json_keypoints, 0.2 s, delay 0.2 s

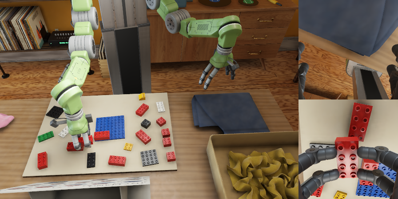R 560 -284 77, 1 -1 -100, -100 1 -1, 26, tips 18 -22 130, 18 20 130, -18 20 130, -18 -21 130. L 427 327 143, 0 0 -100, 20 -98 0, 126, tips 18 74 147, 18 -74 147, -18 -74 147, -18 74 147. Base. Camera 1138 -145 824, -69 15 -71, 24 97 -2
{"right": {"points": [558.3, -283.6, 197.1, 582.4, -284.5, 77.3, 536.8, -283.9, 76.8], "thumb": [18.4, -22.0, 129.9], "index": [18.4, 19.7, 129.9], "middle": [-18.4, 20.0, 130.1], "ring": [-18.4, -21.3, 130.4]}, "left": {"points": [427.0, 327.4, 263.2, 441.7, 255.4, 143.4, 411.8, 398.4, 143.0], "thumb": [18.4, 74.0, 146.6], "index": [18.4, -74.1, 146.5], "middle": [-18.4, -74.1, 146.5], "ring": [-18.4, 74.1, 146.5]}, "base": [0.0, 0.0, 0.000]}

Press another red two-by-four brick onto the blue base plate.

{"right": {"points": [531.3, -182.4, 192.8, 546.9, -183.9, 72.8, 516.2, -180.6, 72.7], "thumb": [18.4, -16.0, 126.9], "index": [18.4, 9.7, 124.9], "middle": [-18.4, 9.0, 125.1], "ring": [-18.4, -9.3, 124.4]}, "left": {"points": [427.1, 327.6, 263.0, 441.9, 255.5, 143.3, 412.1, 398.5, 142.7]}, "base": [0.1, 0.0, 0.000]}
